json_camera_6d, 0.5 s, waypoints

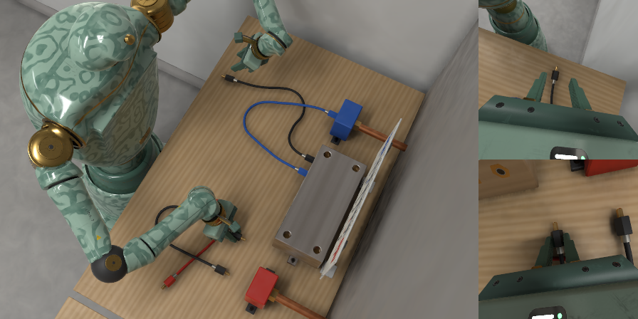R -14 224 1616, 42 52 74, -40 84 -36, 21. L -3 -311 1713, -53 14 83, 35 -86 37, 44. Base. Camera 2415, 2 -38 -92
{"right": {"position": [-0.014, 0.224, 1.616], "rotation": [0.812, 0.146, -0.565, -0.404, 0.840, -0.363], "gripper": 0.021}, "left": {"position": [-0.003, -0.311, 1.713], "rotation": [-0.769, -0.488, -0.412, 0.352, -0.862, 0.365], "gripper": 0.044}, "base": [0.000, 0.000, 0.000]}

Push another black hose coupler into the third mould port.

{"right": {"position": [0.005, 0.182, 1.565], "rotation": [0.814, 0.145, -0.562, -0.400, 0.841, -0.363], "gripper": 0.000}, "left": {"position": [-0.003, -0.311, 1.713], "rotation": [-0.769, -0.488, -0.412, 0.352, -0.862, 0.365], "gripper": 0.044}, "base": [0.000, 0.000, 0.000]}
